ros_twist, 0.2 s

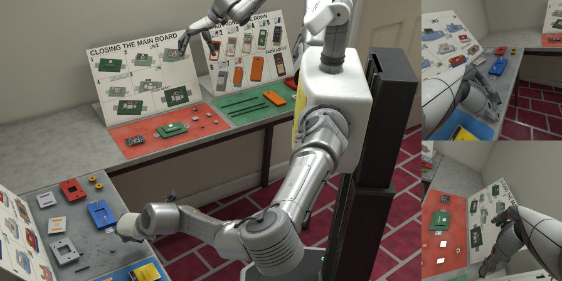R 483 -474 241, 0 0 -100, 100 0 0, 104, tips 9 -10 133, 25 112 135, 7 113 135, -11 113 131. L 559 309 48, -8 -36 -93, -98 22 0, 12, tips 16 -30 122, 18 -70 124, 7 -47 72, -11 -44 64. Base. Camera 278 1295 1096, 7 -81 -58, -100 -9 1

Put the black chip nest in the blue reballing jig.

right_twist: {linear: {x: -0.002, y: 0.000, z: 0.001}, angular: {x: 0.00, y: 0.00, z: 0.00}}
right_gripper: {position: 0.104}
right_thumb: {thumb_x: 0.000, thumb_y: 0.000, thumb_z: 0.000}
right_index: {index_x: 0.000, index_y: 0.000, index_z: 0.000}
right_middle: {middle_x: 0.000, middle_y: 0.000, middle_z: 0.000}
right_ring: {ring_x: 0.000, ring_y: 0.000, ring_z: 0.000}
left_twist: {linear: {x: 0.063, y: -0.050, z: 0.084}, angular: {x: 0.03, y: -0.02, z: 0.39}}
left_gripper: {position: 0.000}
left_thumb: {thumb_x: 0.000, thumb_y: 0.000, thumb_z: 0.000}
left_index: {index_x: 0.000, index_y: 0.000, index_z: 0.000}
left_middle: {middle_x: 0.000, middle_y: 0.000, middle_z: 0.000}
left_ring: {ring_x: 0.000, ring_y: 0.000, ring_z: 0.000}
cmd_vel: {linear: {x: 0.000, y: 0.000}, angular: {z: 0.00}}
